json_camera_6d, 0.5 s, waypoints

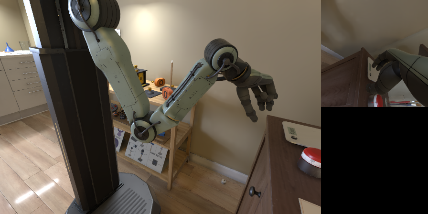R 337 14 526, 41 89 18, 77 -44 47, 60, tips 19 16 148, 31 95 150, 8 96 150, -13 48 79. Base. Camera 1185, 3 -91 -42
{"arm": {"position": [0.337, 0.014, 0.526], "rotation": [-0.496, 0.057, 0.866, 0.765, -0.442, 0.467], "gripper": 0.060, "thumb": [0.019, 0.016, 0.148], "index": [0.031, 0.095, 0.150], "middle": [0.008, 0.096, 0.150], "ring": [-0.013, 0.048, 0.079]}, "base": [0.000, 0.000, 0.000]}

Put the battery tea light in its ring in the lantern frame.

{"arm": {"position": [0.338, 0.015, 0.527], "rotation": [-0.496, 0.057, 0.867, 0.766, -0.442, 0.467], "gripper": 0.060, "thumb": [0.019, 0.017, 0.149], "index": [0.031, 0.096, 0.150], "middle": [0.008, 0.096, 0.150], "ring": [-0.013, 0.048, 0.079]}, "base": [0.036, 0.002, 0.108]}
